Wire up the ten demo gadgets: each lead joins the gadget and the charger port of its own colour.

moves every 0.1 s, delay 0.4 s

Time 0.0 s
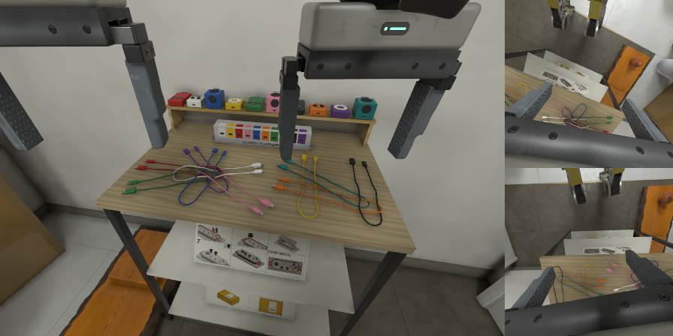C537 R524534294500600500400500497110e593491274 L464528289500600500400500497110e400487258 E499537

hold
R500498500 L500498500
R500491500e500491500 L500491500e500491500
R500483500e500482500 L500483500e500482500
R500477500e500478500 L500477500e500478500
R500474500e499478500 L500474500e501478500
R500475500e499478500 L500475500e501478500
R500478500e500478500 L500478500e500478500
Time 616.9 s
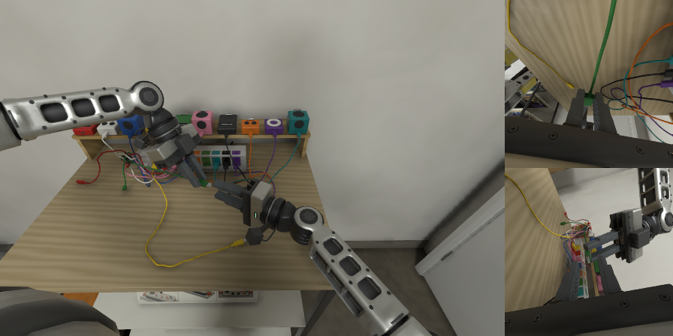C542 R483596330411500546503400505029e568594240 L468599339543588481539501592015e395540297 E525542

R535486482470500516500e536487483 L497509516500466500500
R535486481470500516500e534486482 L498508516500466501500
R537484481470499516500e534483481 L498507515500465501500
R538482481470499517500e534481479 L499507514500465500500
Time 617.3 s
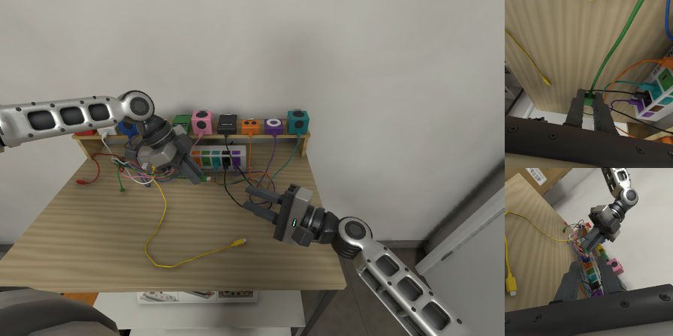C542 R501592321411501546522413543029e586591232 L465602347546589502496500600015e392538293 E525542

R540480480470500516500e533478476 L499508513500466500500
R542478478472500515500e532475473 L498508513500466500500
R540478480477500512500e527475474 L497508513500465500500
R534481482482500510500e519481476 L497509511500465500500
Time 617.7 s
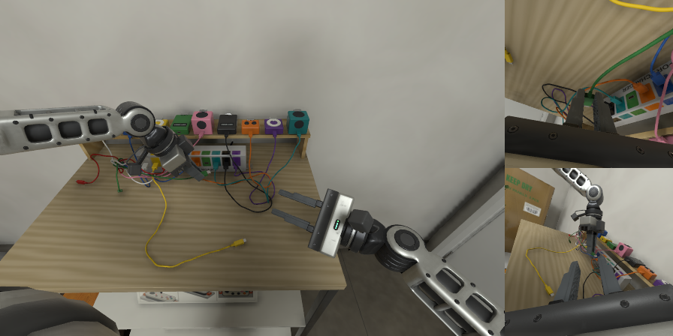C542 R516585313411500545539447576029e601584223 L464606353539589524447500585015e392539293 E525542

R525485487487500507500e510490481 L498509511500465500500
R517490491492499504500e505495487 L498510511500465501500e518509517
R509495496 L499512513500471500500
R503498499 L500514514501479500500
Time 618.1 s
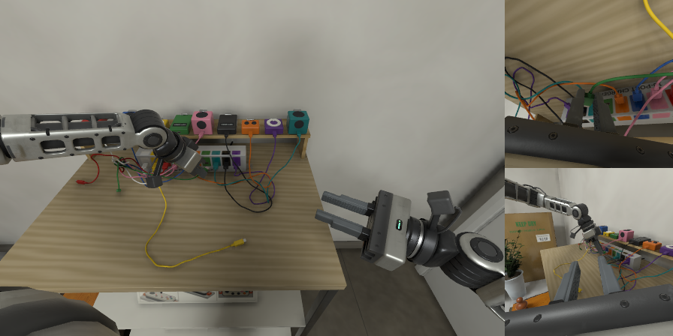C542 R534576304411500546546488588029e613574212 L464609359522589540413500548015e395542297 E525542

L501514512500488500500
L502511510
L501506506
L501502502
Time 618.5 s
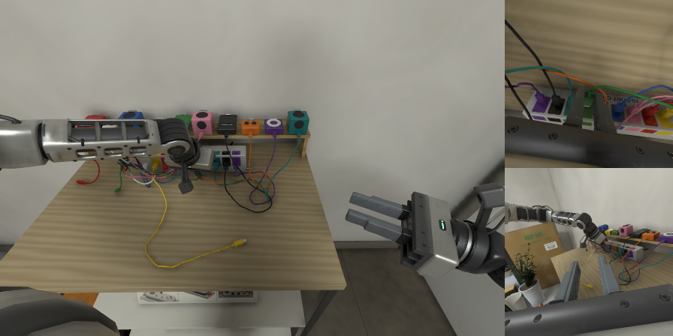C542 R540572301411500545545500589029e614572208 L463614364502589546400500505015e403547304 E525542

hold
hold
L499499504
L499497509
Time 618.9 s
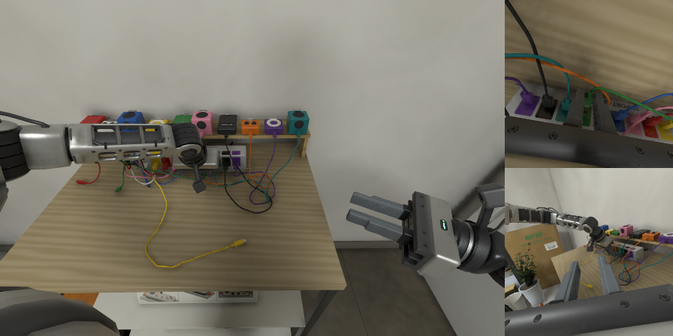C542 R540572301411500545545499589029e614572208 L463618367499589546400499498015e406548305 E525542

L499498510
L500500508
L500500507
L500500507
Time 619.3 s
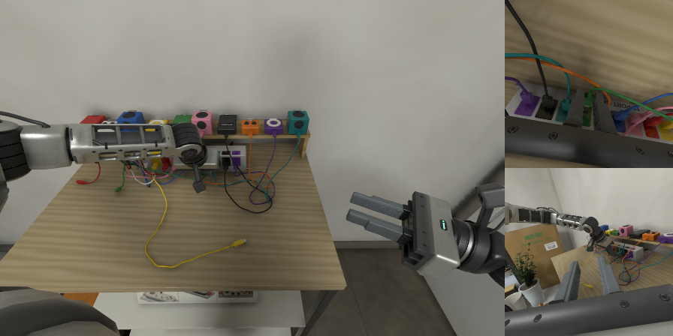C542 R540572301411500545545499589029e614572209 L463618369499589546400499498015e406548306 E525542

L500500511
L500500513
L499501512
L499501511
